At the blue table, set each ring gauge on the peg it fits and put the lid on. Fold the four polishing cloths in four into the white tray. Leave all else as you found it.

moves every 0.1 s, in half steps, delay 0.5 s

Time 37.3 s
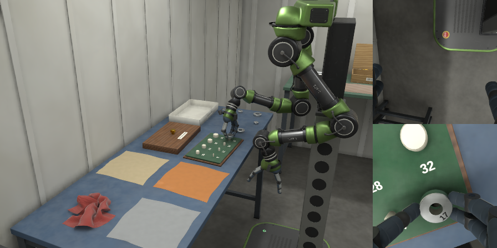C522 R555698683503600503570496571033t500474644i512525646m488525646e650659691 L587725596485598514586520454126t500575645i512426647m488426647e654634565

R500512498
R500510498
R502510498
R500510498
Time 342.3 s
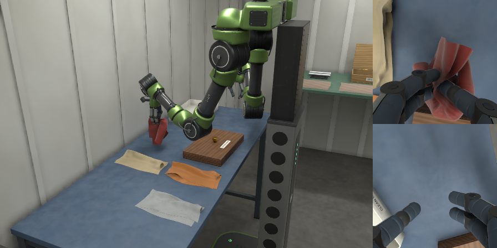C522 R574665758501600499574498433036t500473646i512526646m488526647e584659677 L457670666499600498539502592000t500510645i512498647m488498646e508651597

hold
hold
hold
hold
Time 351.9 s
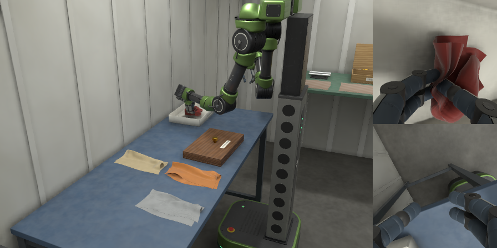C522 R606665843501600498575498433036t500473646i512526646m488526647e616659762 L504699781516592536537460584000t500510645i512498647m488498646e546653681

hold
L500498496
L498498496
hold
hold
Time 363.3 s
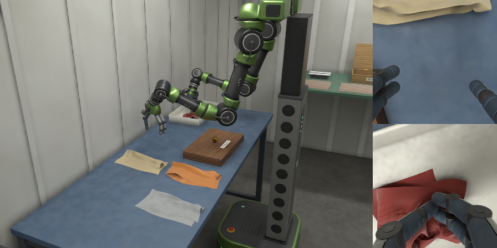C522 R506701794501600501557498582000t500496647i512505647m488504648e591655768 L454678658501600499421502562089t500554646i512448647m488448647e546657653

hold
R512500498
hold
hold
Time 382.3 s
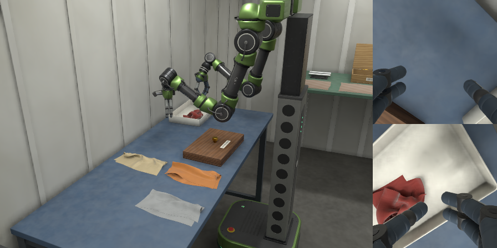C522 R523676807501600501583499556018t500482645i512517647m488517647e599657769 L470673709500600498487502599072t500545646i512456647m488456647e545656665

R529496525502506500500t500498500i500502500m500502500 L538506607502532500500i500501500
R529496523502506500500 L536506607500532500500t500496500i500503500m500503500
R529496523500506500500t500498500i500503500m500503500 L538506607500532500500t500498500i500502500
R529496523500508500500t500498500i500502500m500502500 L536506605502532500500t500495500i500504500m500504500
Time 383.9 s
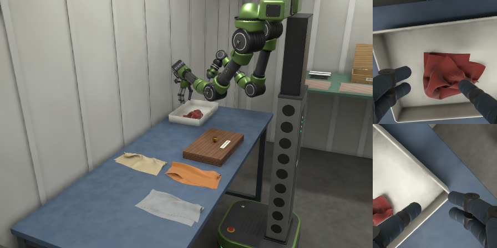C522 R542675824501600501591499541034t500474645i512525647m488525647e605658770 L495678783499600499559502581060t500539646i512462647m488462647e536640701

hold
hold
hold
R500496494 L500500494
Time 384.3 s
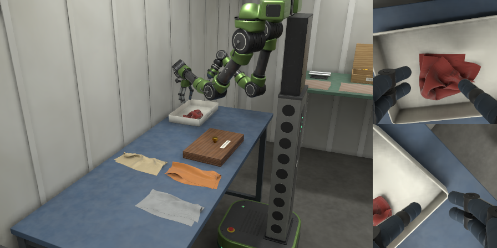C522 R542675824501600501591499541034t500474645i512525647m488525647e605658770 L495678784499600499560501580060t500539646i512462647m488462647e536640702

hold
hold
hold
R487504482500512500500 L499496466500494500500t500497500i500503500m500504500
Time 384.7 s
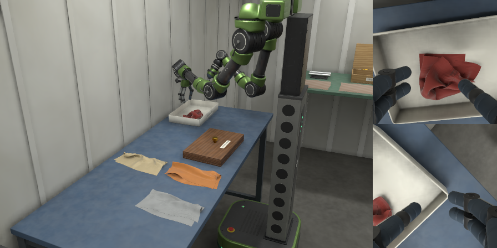C522 R542675824501600501591499541034t500474645i512525647m488525647e605658770 L495678784499600499560501580060t500539646i512462647m488462647e536639702

R475508469500522500500 L498494434500486500500t500495500
R464512457500530500500 L497494408500482500500t500497500i500503500m500503500
R462512453500530500500 L497492400500480500500t500495500i500505500m500505500
R462514453500532500500 L497494402500480500500t500495500i500505500m500505500
R462514455500530502500 L497494404500480500500t500495500i500505500m500505500
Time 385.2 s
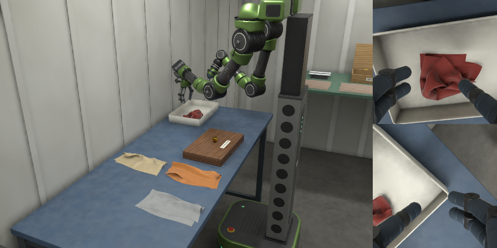C522 R542675824501600501591499541034t500474645i512525647m488525647e605658770 L495679784499600499560501580060t500539646i512462647m488462647e536640702

R464516457500530502500 L497494406500480500500t500495500i500505500m500505500
R469516459500526502500 L497494404500480500500t500495500i500505500m500505500
R473518459500522500500 L497494404498480500500t500495500i500506500m500505500
R477518459500518500500t500501500i500499500m500499500 L499494404498480500500t500495500i500509500m500505500
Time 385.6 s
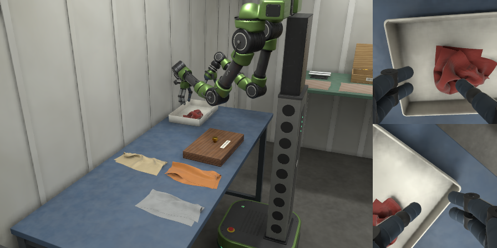C522 R537677818502600500596498527034t500474645i512525647m488525647e606658766 L494678771499600499553501585052t500535646i512465647m488466647e539646693

R479518459500514500500 L497494404498480500500t500495500i500505500m500505500
R481520461500512502500 L497496404500480500500t500495500i500506500m500509500
R483520461500512502500 L497494404500480500500t500495500i500506500m500505500
R483520461502512502500i500499500m500499500 L497494404500480500500t500491500m500508500
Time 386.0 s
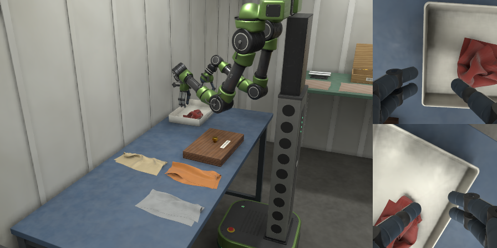C522 R530680811502600500599498510034t500474645i512525647m488525647e607659763 L493677755499600500542501591040t500529646i512471647m488472647e544652682

R483520461500512500500t500501500 L497494404498480500500t500495500i500506500
R481520461500512500500 L497496406498480500500t500495500i500506500m500506500
R481522461500512500500t500504499i500497499m500497499 L497494406498480500500t500495500i500506500m500506500
R483520463500512500500t500501500i500499500m500499500 L499494410500480500500t500495500i500506500m500506500
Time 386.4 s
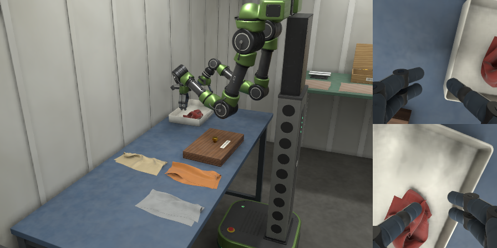C522 R526683805502600500600498500033t500475645i512524647m488524647e609659760 L493676738499600499531501595027t500523646i512478647m488478647e549656672

R489514472 L500496436500486500500t500495500i500506500m500506500
Lt500495500i500506500m500506500
R500500496500502502500 L502498492498498500500t500495500i500506500m500506500
Lt500498499i500503499m500502499
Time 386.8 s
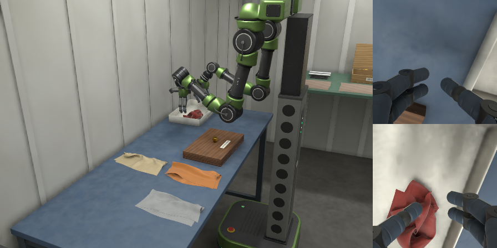C522 R522687798502600500600498493031t500475645i512524647m488524647e611659758 L492675722499600499519501598013t500516646i512485647m488485647e554658665

Lt500491496i500508497m500507497
Lt500484492i500513494m500513494
Lt500480489i500516492m500516492
Lt500488494i500510495m500510495
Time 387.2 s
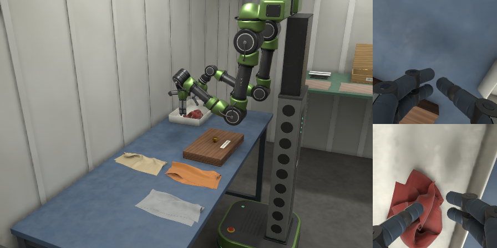C522 R520690793502600500599498488029t500477645i512523647m488523647e611660757 L491675710500600500510500600001t500510646i512492647m488492647e559659660

R504500500 L502500500t500495498i500505498m500505498
Lt500502501i500499500m500499500
hold
R502498500
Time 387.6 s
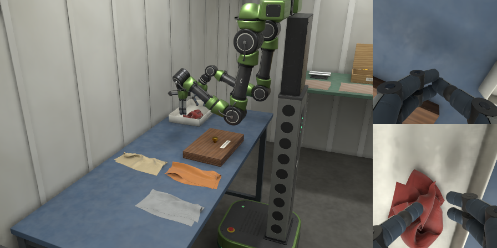C522 R520690793501600500599499487029t500476645i512523647m488523647e612660757 L491674710500600499509501600000t500504644i512497646m488497646e559659660

Lm500501500
hold
R498506498
R496518494500504500500
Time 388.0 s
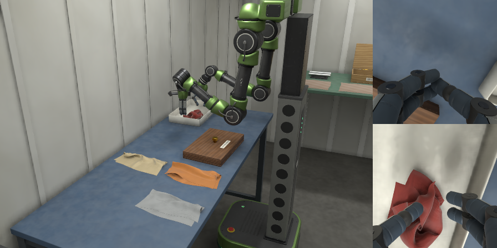C522 R520690793501600500599499487029t500476645i512523647m488523647e612660757 L491675710500600499509501600000t500504644i512497646m488497646e559659660

R492530492
R492536490500506500500
R492534492500506500500
R494532492500506500500 Lt500499500
R496526494 Li500501500
R498522496
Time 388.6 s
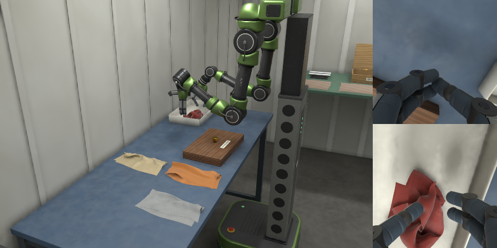C522 R519692793501600500599499486029t500476645i512523647m488523647e612660757 L491675710500600499509501600000t500505644i512496646m488496646e559659660

R502518498
R502514498 Li500502499m500502499
R504510500t500502500i500498500m500498500
Rt500508497i500493498m500493498
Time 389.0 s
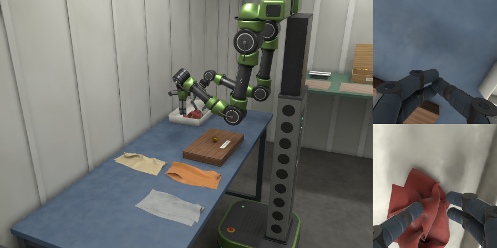C522 R518698792502600499598498483029t500476645i512523647m488523647e612660757 L491675710500600499509501600000t500505644i512496646m488496646e559659660

R506502500t500504500i500495500m500495500
R504502498t500503499i500497499m500497499
R504502498t500509497i500493498m500493498
R504500498t500518493i500486495m500486495
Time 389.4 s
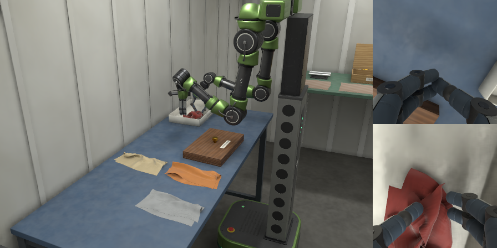C522 R517701791501600499598498482029t500476645i512523647m488523647e613660757 L491675710500600499509501600000t500505645i512496646m488496646e559659660

R506500500t500517493i500486495m500486495
Rt500512495i500489496m500489496
R504500500t500508497i500491498m500491498
R504500498t500507498m500492498
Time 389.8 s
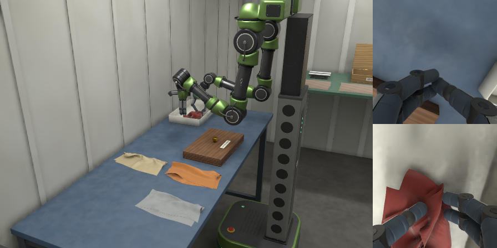C522 R518702791501600499598498482019t500482644i512518646m488518646e613660756 L491675710500600499509501600000t500505645i512496646m488496646e559659660

Rt500507498
R506500498t500509497i500494498m500490497
Rm500489496
R504500500t500509496i500493498
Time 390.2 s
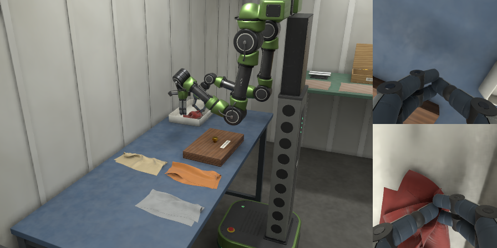C522 R519702791502600499598498482000t500496639i512505642m488508643e614660756 L491675710500600499509501600000t500505645i512496646m488496646e559659660

Rt500510495i500492497m500488495
hold
hold
hold
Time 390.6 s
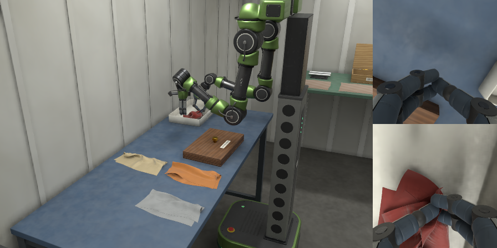C522 R519702791501600499598498482000t500497640i512504643m488508644e614660756 L491675710500600499509501600000t500505645i512496646m488496646e559659660

hold
Rt500510495m500487494
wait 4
R502486500
R504472502
R504460502
R506458502
R504458502
R506458504t500510495
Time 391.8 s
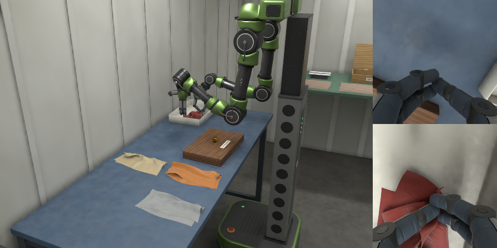C522 R519703791501600499598498482000t500497641i512503643m488507645e615660756 L491675710500600499509501600000t500505645i512496646m488496646e559659660

R506458504
R506460504
R504460502i500492496
R504462502
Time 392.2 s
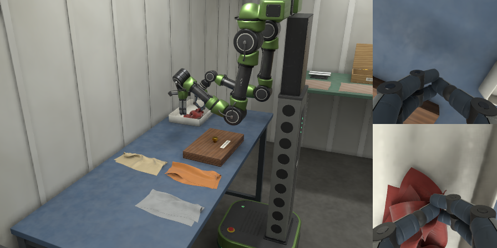C522 R520697791501600499598499482000t500497641i512503643m488507645e614660756 L491675710500600499509501600000t500505645i512496646m488496646e559659660

R504472502
hold
R502494500
hold
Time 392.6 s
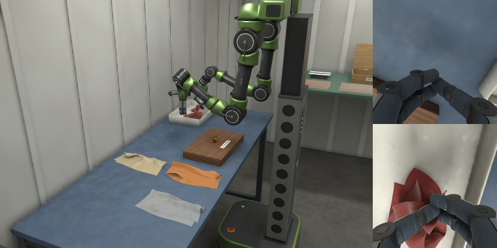C522 R520690792501600500598499482000t500497641i512503643m488507645e613660757 L491675710500600499509501600000t500505645i512496646m488496646e559659660

hold
hold
Rt500510495
hold
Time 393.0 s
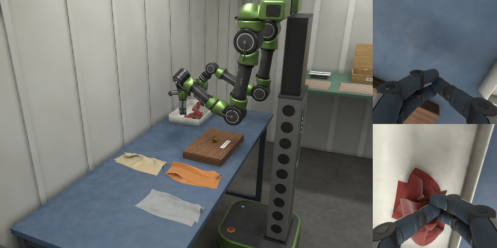C522 R521685793501600499598499482000t500497641i512503643m488507645e611660757 L491675710500600499509501600000t500505645i512496646m488496646e559659660

hold
hold
hold
hold
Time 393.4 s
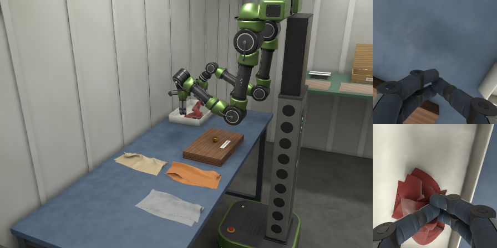C522 R521685793501600499598498482000t500497640i512503643m488507645e611660758 L491675710500600499509501600000t500505645i512496646m488496646e559659660

hold
Rm500487494
hold
hold
hold
Rt500510495
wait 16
R498470500502496504500
R496442500504490508500
R492418502506486510500
R492416502506486510500
R490414502506486510500
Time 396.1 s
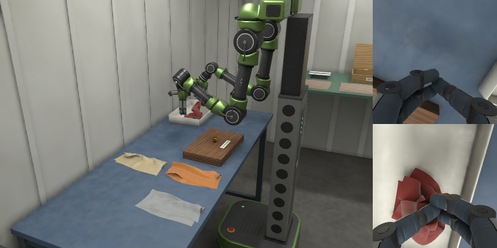C522 R521685793501600499598498482000t500498640i512503643m488507645e611660758 L491675710500600499509501600000t500505645i512496646m488496646e559659660

R490414502504486510500
R488412502504486510500
R484410501506486510500
R480408501506486510500
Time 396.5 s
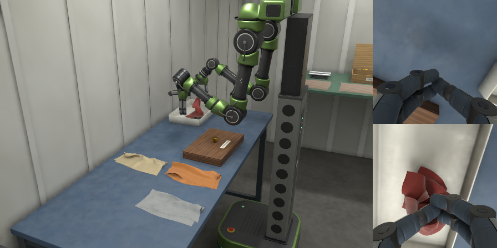C522 R519676793497600502599503488000t500498640i512503643m488507645e609659758 L491675710500600499509501600000t500505645i512496646m488496646e559659660

R476406499508486510500
R474406499508486510500
R472406497508486512500
R472406497506486512500
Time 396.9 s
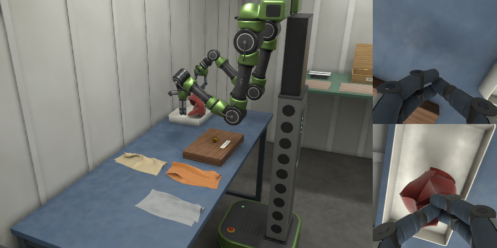C522 R517661794491599505600509496000t500498640i512503643m488507645e604659761 L491675710500600499509501600000t500505645i512496646m488496646e559659660

R472404497506486512500
R472404499508486510500
R474410499508486510500
R484436499
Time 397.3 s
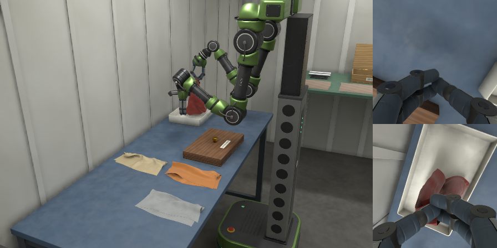C522 R512645794485598509599515505000t500498640i512503643m488507645e593656766 L491675710500600499509501600000t500505645i512496646m488496646e559659660

R494466498502494504500
R500490498
hold
hold
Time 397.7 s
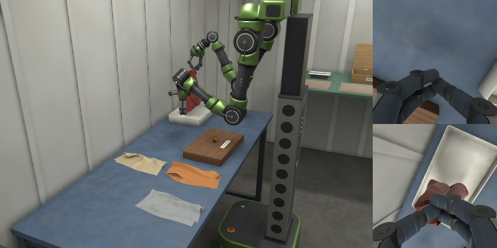C522 R507629794477597512597521515000t500498640i512503643m488507645e581652771 L491675710500600499509501600000t500505645i512496646m488496646e559659660

hold
hold
hold
hold
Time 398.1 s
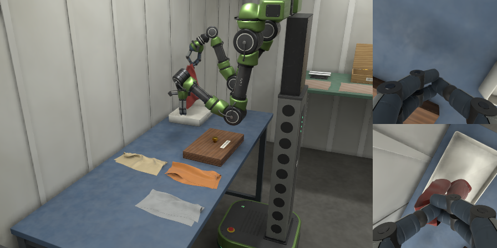C522 R505623794475596512596523518000t500498640i512503643m488507645e575648773 L491675710500600499509501600000t500505645i512496646m488496646e559659660

hold
hold
hold
hold
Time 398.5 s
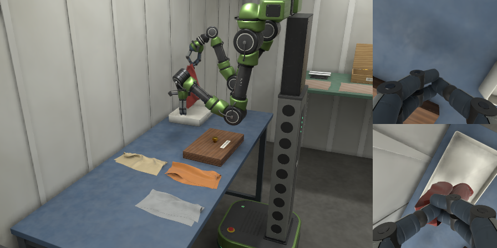C522 R505623794475596512596523518000t500498640i512503643m488507645e575648773 L491675710500600499509501600000t500505645i512496646m488496646e559659660

hold
hold
hold
hold
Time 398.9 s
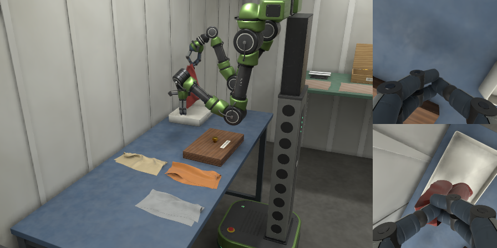C522 R505623794475596512596523518000t500498640i512503643m488507645e575648773 L491675710500600499509501600000t500505645i512496646m488496646e559659660

hold
hold
hold
hold
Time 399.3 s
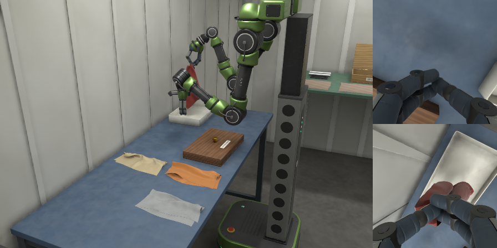C522 R505623794475596512596523518000t500498640i512503643m488507645e575648773 L491675710500600499509501600000t500505645i512496646m488496646e559659660

hold
hold
hold
hold
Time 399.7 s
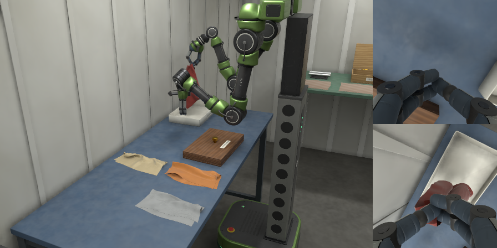C522 R505623794475596512596523518000t500498640i512503643m488507645e575648773 L491675710500600499509501600000t500505645i512496646m488496646e559659660

hold
hold
hold
hold
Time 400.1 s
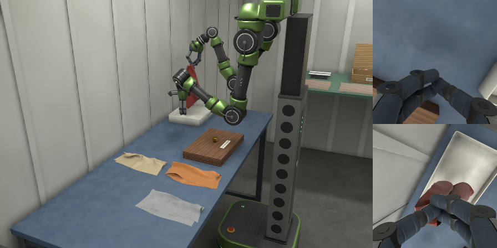C522 R505623794475596512596523518000t500498640i512503643m488507645e575648773 L491675710500600499509501600000t500505645i512496646m488496646e559659660

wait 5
B498500500
B490499500
B477497500
B464495500
B453494500
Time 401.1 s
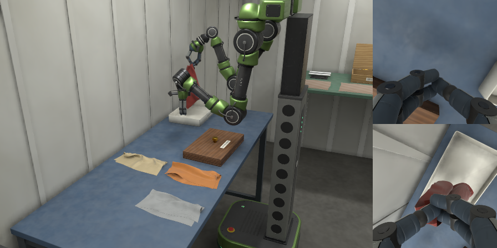C522 R505623794475596512596523518000t500498640i512503643m488507645e575648773 L491675710500600499509501600000t500505645i512496646m488496646e559659660

B444493500
B438493500
B435492500
B434492500
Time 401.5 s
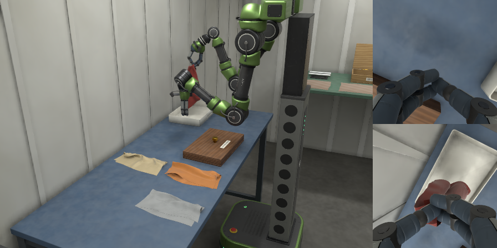C522 R509623792475596512596522518000t500498640i512503643m488507645e579648772 L495675709500600499509501600000t500505645i512496646m488497646e563659659

B435492500
B440493500
B447493500
B457494500
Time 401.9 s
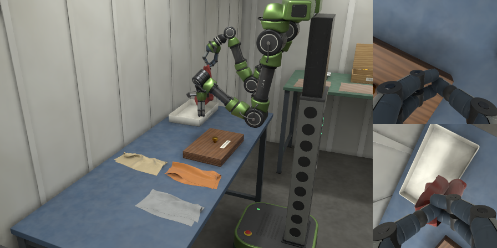C522 R534622785474596512596523518000t500498640i512503643m488507645e600648765 L520674701500600499509501600000t500505645i512496646m488496646e584659652

B468496500
B480498500
hold
hold
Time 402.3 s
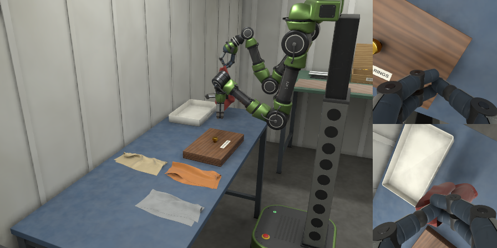C522 R559622777474596512596523518000t500498640i512503643m488507645e626648757 L545674693499600499509501600000t500505645i512496646m488497646e610659644

hold
hold
hold
hold
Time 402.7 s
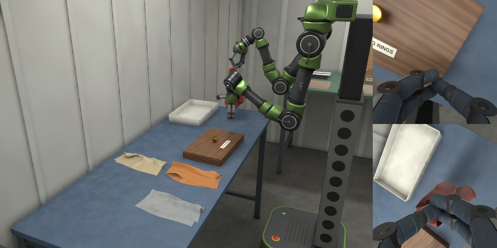C522 R571622773474596512595523518000t500498640i512503643m488507645e640648753 L557674689499600499509501600000t500505645i512496646m488496646e623659640

hold
hold
hold
hold
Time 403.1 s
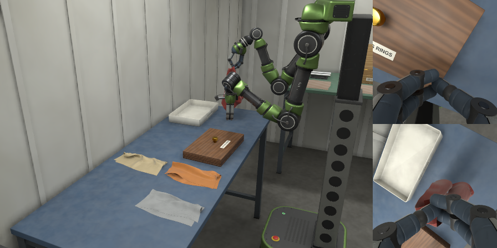C522 R569623773475596512596523518000t500498640i512503643m488507645e640648753 L555675690500600499509501600000t500505645i512496646m488497646e623659640

hold
hold
hold
hold
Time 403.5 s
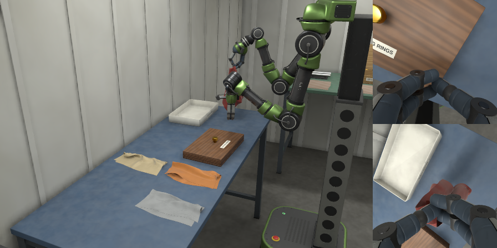C522 R570623773474596512596523518000t500498640i512503643m488507645e640648753 L556675689500600499509501600000t500505645i512496646m488496646e624659640

hold
hold
hold
hold
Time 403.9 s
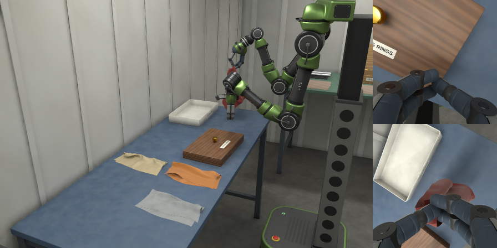C522 R570623773474596512596523518000t500498640i512503643m488507645e640648753 L556675689500600499509501600000t500505645i512496646m488496646e624659640

hold
hold
hold
hold
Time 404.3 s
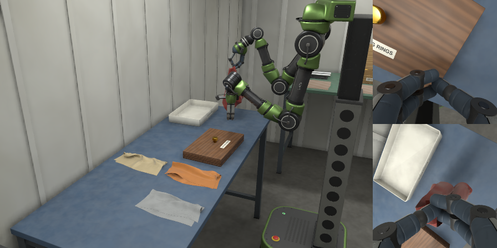C522 R570623773475596512596523518000t500498640i512503643m488507645e640648753 L556675689500600499509501600000t500505645i512496646m488496646e624659640

hold
hold
hold
hold
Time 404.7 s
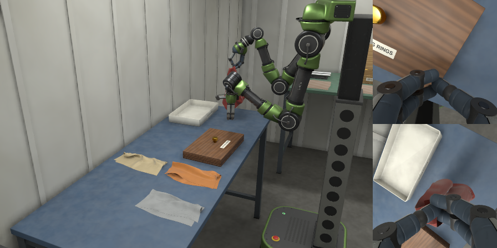C522 R570623773475596512596523518000t500498640i512503643m488507645e640648753 L556675689500600499509501600000t500505645i512496646m488496646e624659640

hold
hold
hold
hold
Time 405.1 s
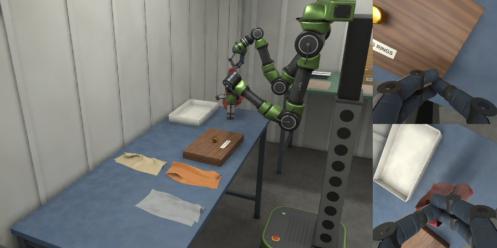C522 R570623773475596512596523518000t500498640i512503643m488507645e640648753 L556675689500600499509501600000t500505645i512496646m488497646e624659640

hold
hold
hold
hold
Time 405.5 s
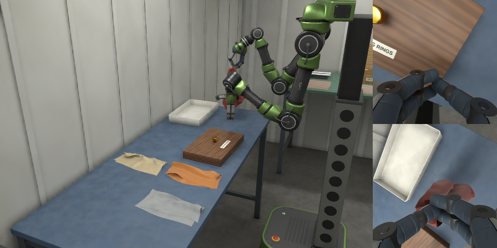C522 R570623773475596512596523518000t500498640i512503643m488507645e640648753 L556675689500600499509501600000t500505645i512496646m488496646e624659640

hold
hold
hold
hold
